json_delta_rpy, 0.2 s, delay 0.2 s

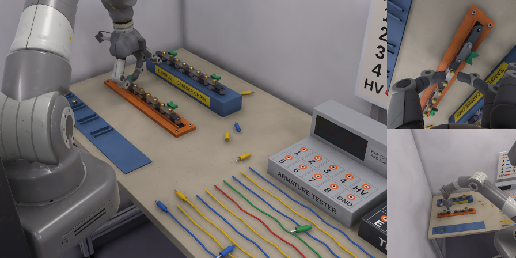R 639 365 862, 7 1 -100, 98 21 7, 22, tips 0 -24 158, 30 124 158, 0 22 160, -30 122 160. Camera -289 -621 1557, 65 52 -55, 61 -79 -3

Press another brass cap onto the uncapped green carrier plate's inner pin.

{"arm": {"position": {"x": -45.8, "y": 35.4, "z": -0.1}, "rotation": {"roll": 0.0, "pitch": -0.6, "yaw": -15.9}, "grip": 0.15}}
